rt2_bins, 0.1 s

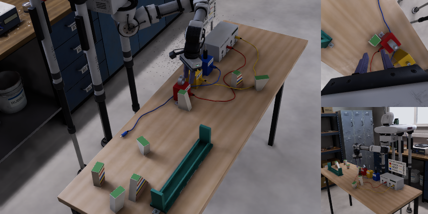R 616 -147 168, -10 -7 -99, -78 62 4, 36. Base. Camera 1175 -1479 1296, -35 66 -67, 91 42 -6

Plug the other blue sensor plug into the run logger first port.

0 119 111 126 125 124 95 172 128 128 128
